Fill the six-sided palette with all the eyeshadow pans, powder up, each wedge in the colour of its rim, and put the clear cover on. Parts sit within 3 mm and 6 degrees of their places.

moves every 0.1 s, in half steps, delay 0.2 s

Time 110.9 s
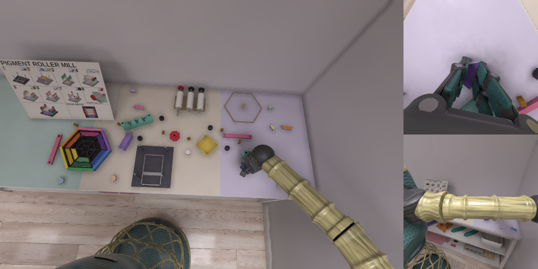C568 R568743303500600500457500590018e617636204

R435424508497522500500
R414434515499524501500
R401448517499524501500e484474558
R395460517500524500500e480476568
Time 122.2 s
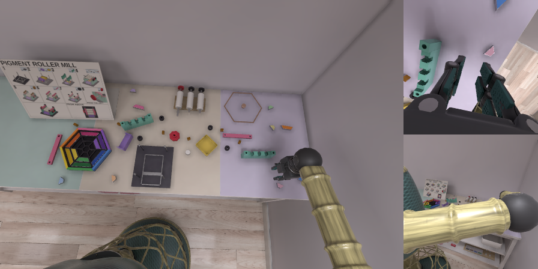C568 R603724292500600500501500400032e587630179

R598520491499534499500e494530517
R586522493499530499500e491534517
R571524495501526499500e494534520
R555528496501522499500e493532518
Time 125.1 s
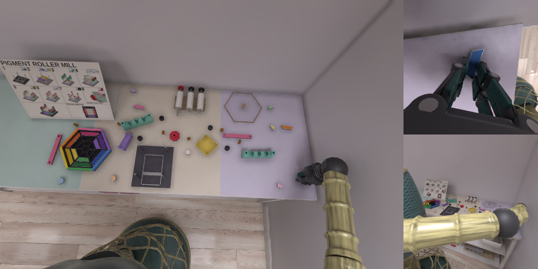C568 R635745290500600499455499411018e583650189

R452430500500490500500e516444468
R421436500501486501500e517436466
R401448502501484501500e513438468
R391462501500484503500e507448476
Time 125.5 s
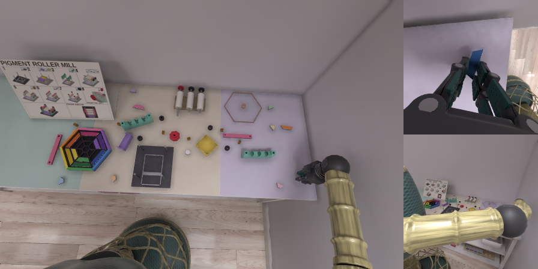C568 R626732290501600500461500408018e586638182

R388470501499486501500e503456483
R388474501499486501500e500462489
R385480501500484503500e499468493
R387482502500484503500e494468503
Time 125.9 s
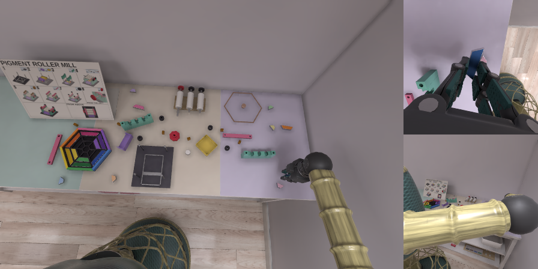C568 R602725290501600500472500404018e587627178

R387482502499484501500e491470508
R393484502499486501500e490474513
R412488500499488501500e493484510
R438490500500492503500
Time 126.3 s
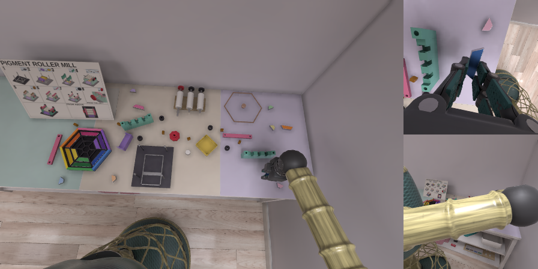C568 R579721291501600500483500401018e586620179

R467494501500496503500
R487498504
R497500503
hold
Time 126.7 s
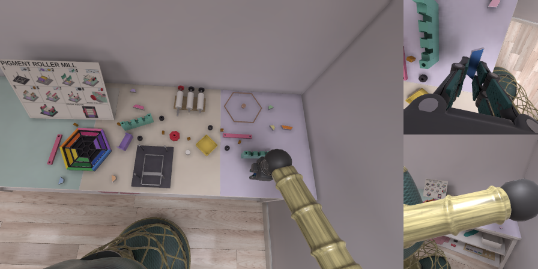C568 R570720291500600500487500401018e585619180

hold
B500500504
B500500513
B500500524
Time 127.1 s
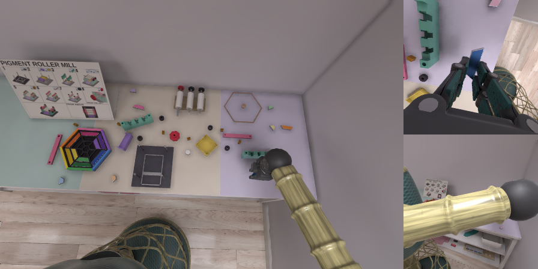C568 R570720291500600500487500401018e585619180

R497500503 B500500533
R497500503 B500500542
B500500550
R499500501 B500500558
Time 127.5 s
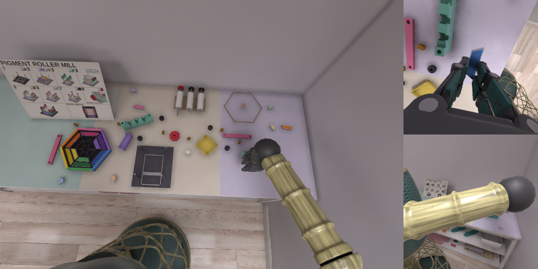C568 R558720304500600500496500400018e583619195

B500500564
B500500570
R497500500 B500500575
B500500579
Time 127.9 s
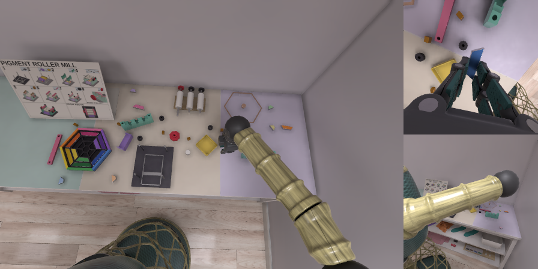C568 R531720325500600500515500401018e576619223

R499500501 B500500581
R499498501500498500500 B500500582
B500500581
B500500580
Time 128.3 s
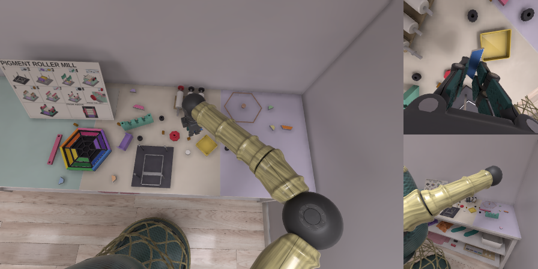C568 R491720345500600500539500408018e560619257

B500500578
B500500575
B500500570
B500500564
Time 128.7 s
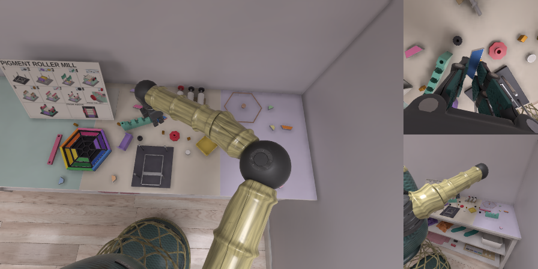C568 R449720354500600500560500420018e536619284

R501498499 B500500557
B500500549
R503500500 B500500541
R503500500 B500500531
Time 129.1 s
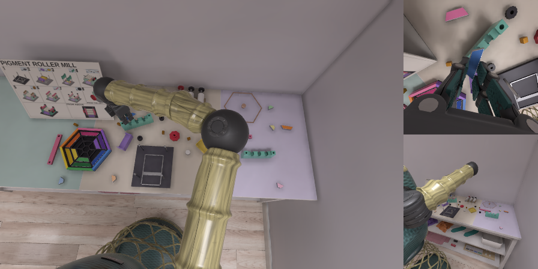C568 R418720355500600500573500431018e516619301

B500500522
R503498500 B500500512
R504498499501502501500
hold
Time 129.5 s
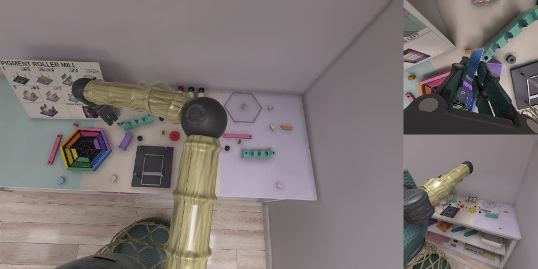C568 R405720353500600500577500437018e506619306

R501500499500500500500
hold
hold
hold
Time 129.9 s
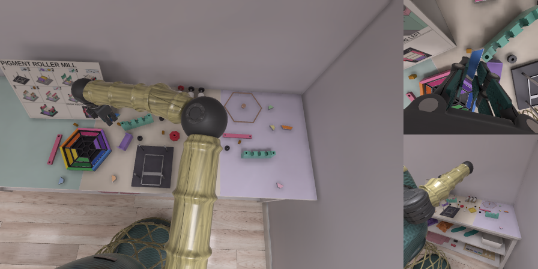C568 R405720353500600500577500436018e507618306

hold
R487508479
R473516456500498500500
R461524435500494500500e476504504
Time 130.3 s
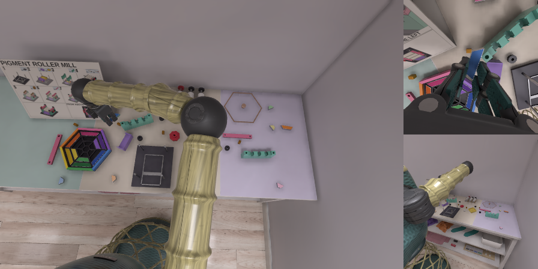C568 R405721352500600500577500436018e506618306

R452528423500492500500e473506504
R451532419500492500500e466510506
R452528423500494500500e465506504
R459524431499494501500e465508504
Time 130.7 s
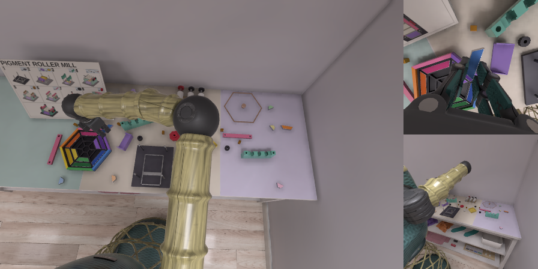C568 R395727336500600501580500440018e500619307

R462522436499494501500e466504503
R468520445500496500500e469506503
R472518455499496499500
R478514463
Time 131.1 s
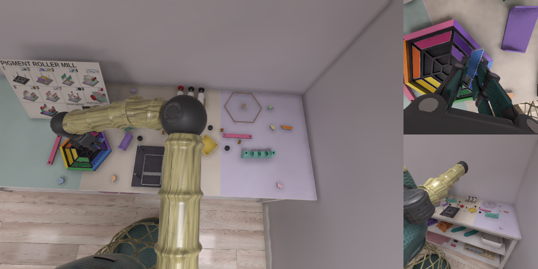C568 R387732323500600500582500443018e493620308

R480510469499496501500
R485508476
R490506482e493506501
Re499508501
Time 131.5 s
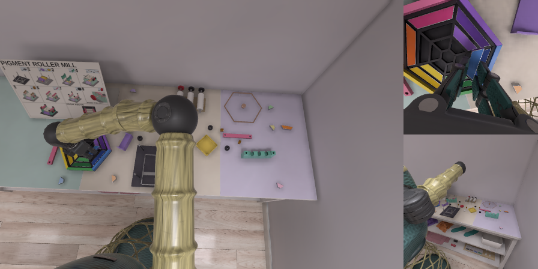C568 R382735316500600500584500445018e488620308

R499500499
hold
hold
hold
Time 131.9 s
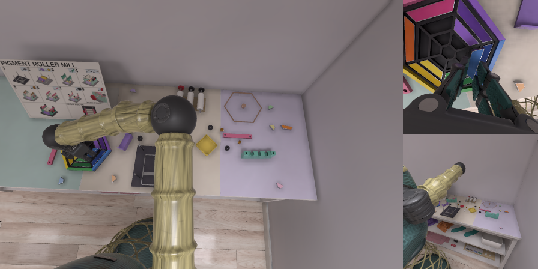C568 R382735315500600500584500445018e488621308

hold
R497510497501498499500
R493520496
R493526496503498500500
R497526500
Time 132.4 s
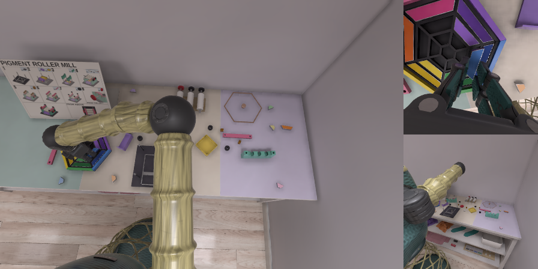C568 R381737314500600500584500446018e486622308

R500522500e497518503
R500518500500500500510
R500510500500500500506
hold
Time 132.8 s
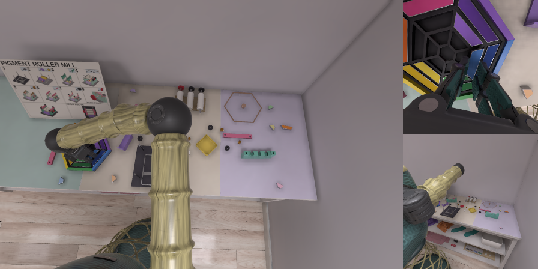C568 R381742314500600501584500446021e485625308

hold
hold
hold
R504472499500502500500
R513444501500504500508e523464494
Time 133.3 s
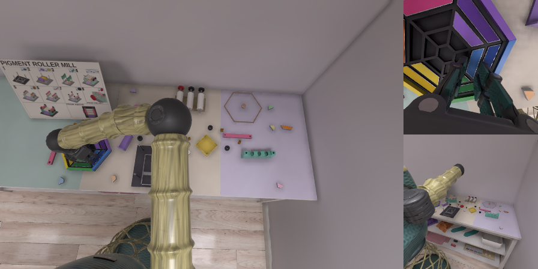C568 R381742314500600501584500446024e485625309

R538428507500508500500e551452492
R568428512500512500500e572448488
R589438516500514500500e591450483
R599452517499514499500e596460481
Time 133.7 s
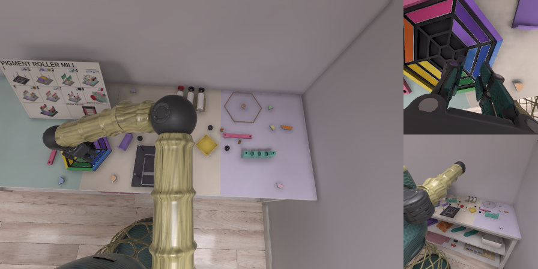C568 R386731315500600501582501443032e495615307

R605466517499514499500e599468478
R606476519499514499500e599474475
R609482519499514499500e599480472
R610484520500514500500e598482468
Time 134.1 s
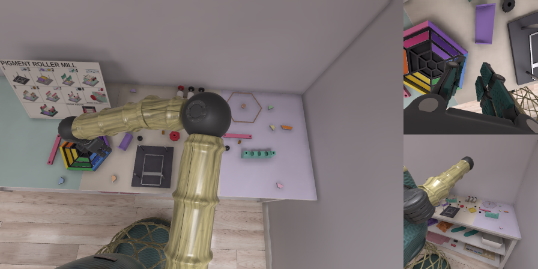C568 R408721319500600501576501435032e516608302

R609488519500514500500e595486465
R609490519499514499500e592490462
R609492519499514499500e589492459
R609494519499514499500e586494457
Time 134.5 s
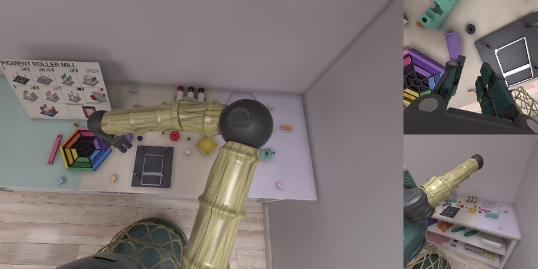C568 R431718323500600501568501427032e537605294

R609496519499514499500e584498454
R609498519500514500500e579500452
R607500520501514499500e578500451
R607498520501514499500e574502449
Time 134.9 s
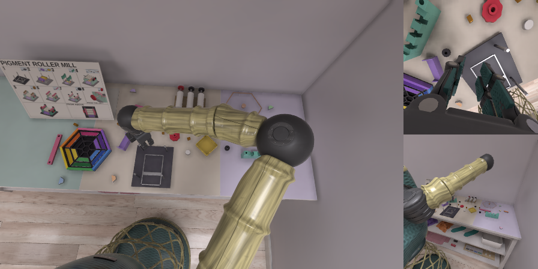C568 R455717327500600500560500420032e556605284

R610502520499514499500e570506448
R610502520499514499500e568508447
R609502519499514499500e560508449
R607502520500514500500e558508448
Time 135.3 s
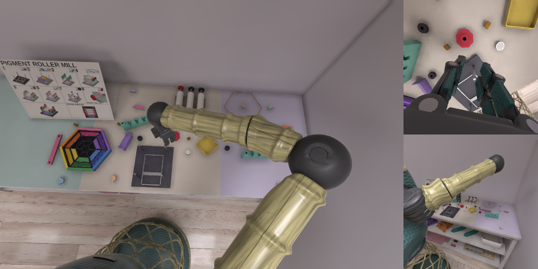C568 R479717332500600501552501414032e572606273

R607502520501514499500e555512448
R609502519501514499500e553514448
R607502520500514500500e547514451
R609502522499514499500e541512454
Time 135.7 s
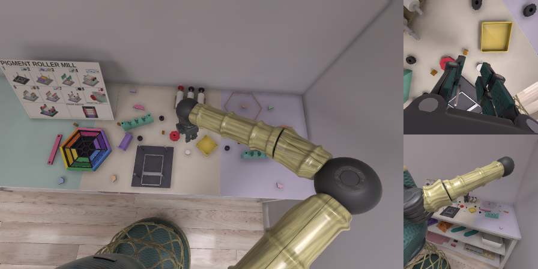C568 R503718336500600501543501409032e584609261

R606504519500514497500e538510454
R606502519501514499500e536514456
R609502519501514499500e533514459
R609504519499514499500e528514463
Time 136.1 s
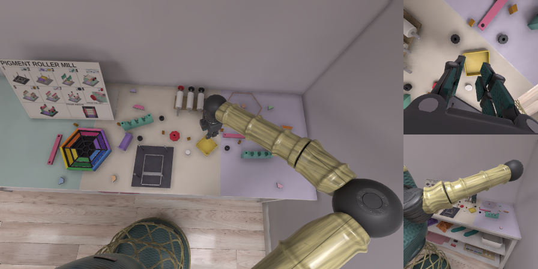C568 R526718340500600500533500405032e593612251

R607504520499514499500e524514468
R607504520501514499500e521516470
R607504520501514499500e520514472
R607504520501512499500e516516479
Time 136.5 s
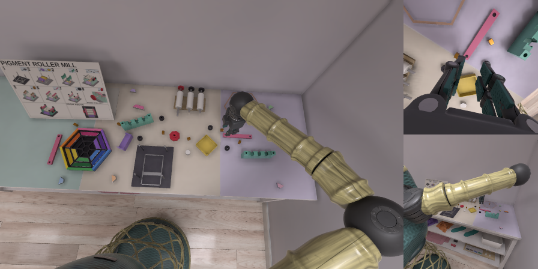C568 R550719344500600500523500403032e599615243

R610506520499514499500e513516485
R607508520499514499500e510516487
R607508520501514499500e509518492
R606510519501514499500e506520497
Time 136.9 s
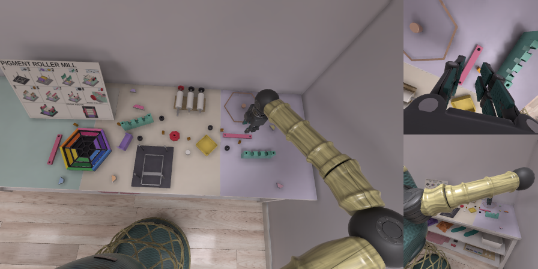C568 R574721348500600499512500401032e602619240

R609510519501514499500e503518503
R605514520500514497500e497518511
R605516520500514497500e496524516
R599518520501512499500e494528520
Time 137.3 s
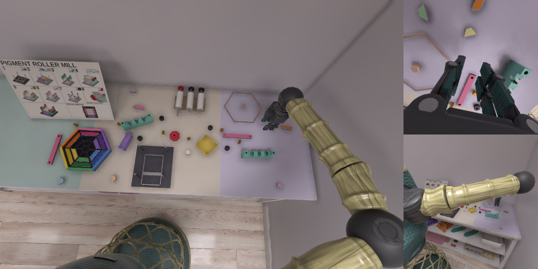C568 R598723352499600500502500400032e602623240

R590520517501512499500e493528518
R579524514501510499500
R562530512500508497500
R544534510500508497500
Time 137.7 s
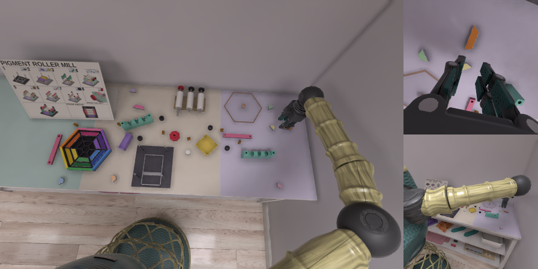C568 R619727356499600500493500400032e601630245

R525538506501508499500
R511536503501506499500
R501530501
R496520501501502499500
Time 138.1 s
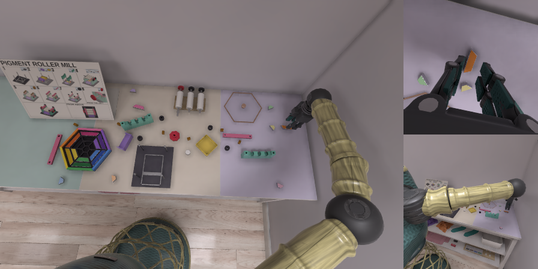C568 R628735358499600500487500401032e599635249

R496510499
R499502499
hold
hold
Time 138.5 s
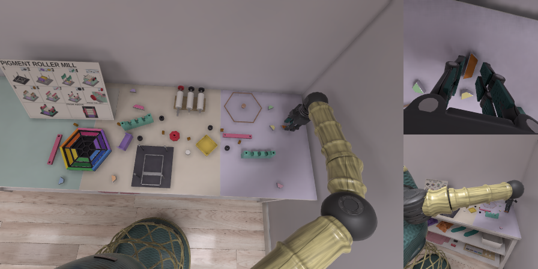C568 R628739358500600500485500401032e598636250

hold
hold
R497496500
R494496500
hold
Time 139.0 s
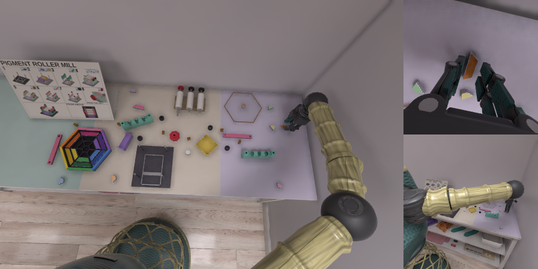C568 R628739358500600500485500401032e598636250

hold
hold
R500510500
R500520500499502501500e497518503
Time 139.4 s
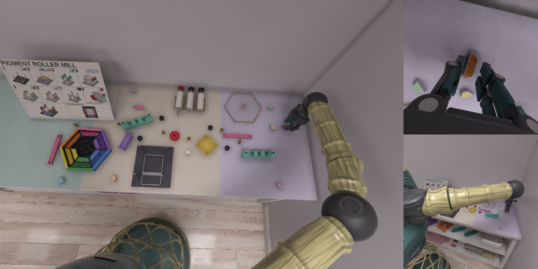C568 R627739358500600500485500401032e598636250

R499524499e499522504
R500520497
R499514499
R499506501
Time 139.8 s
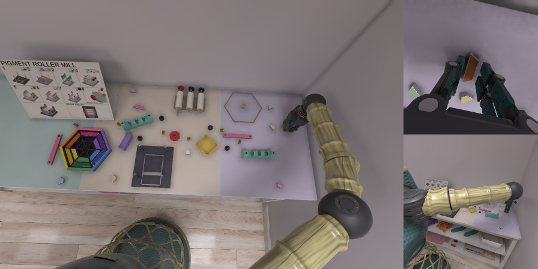C568 R627744358499600500485499401032e598639251

hold
hold
R499498499500500497481
hold
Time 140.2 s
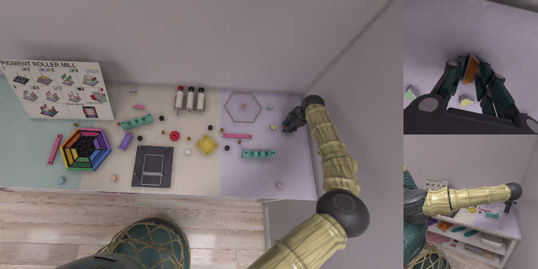C568 R627745358499600500485500401032e598640251

R497498500500500500500
hold
hold
hold
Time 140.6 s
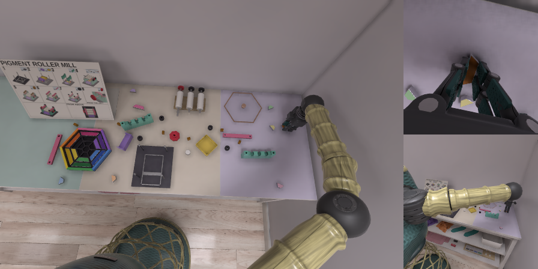C568 R627745358500600500485500401018e598640251

R493472499500498500490
R480446497500496500500
R449432494500492500500
R419438490500488500500e514454472
R401448491500486500500e511460477
